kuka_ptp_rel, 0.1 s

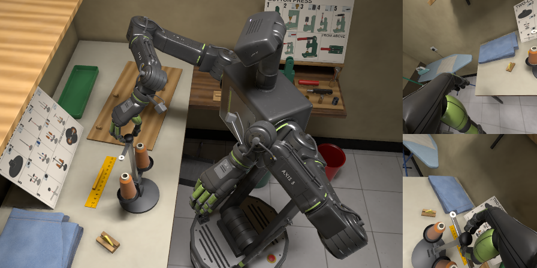R joints 113 38 -90 118 76 -88 80, 457 -103 363, 1 -1 -100, 100 -2 1, 29, tips 14 24 124, 24 67 126, 7 69 125, -10 42 56, -22 41 51. L joints 124 70 -74 129 98 -101 60, 342 259 447, 0 -1 -100, -100 0 0, 96, tips 15 12 123, 21 -106 124, 4 -106 125, -13 -107 122, -28 -104 102. Torso joints 465. Base. Camera 633 724 1311, -31 -58 -75, -89 45 2

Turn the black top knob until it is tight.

R: PTP_REL {A1 -1.49, A2 2.98, A3 1.10, A4 -0.73, A5 3.11, A6 6.20, A7 -13.30}
R: GRIP(37.4)
R: SET_middle({middle_x 0.0, middle_y -0.9, middle_z -0.1})
R: SET_ring({ring_x 0.0, ring_y -0.6, ring_z 2.6})
R: SET_little({little_x 0.0, little_y -0.1, little_z 2.1})
L: PTP_REL {A1 -0.06, A2 0.05, A3 -0.03, A4 0.03, A5 -0.05, A6 0.06, A7 -0.02}
